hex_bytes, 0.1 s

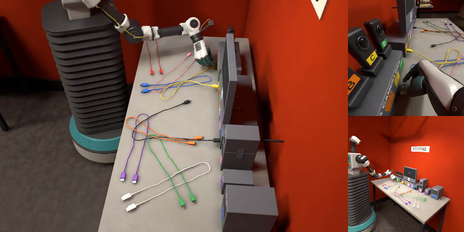R 203 1048 1349, 60 80 -5, -18 8 -98, 0, tips 15 37 124, 16 56 126, 6 43 74, -9 40 66, -21 39 60. Base. Camera 1089, 0 73 68, 100 0 0

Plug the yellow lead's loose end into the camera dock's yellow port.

800800800800800800FFF800800800800800800800800800800800800800800800800800800
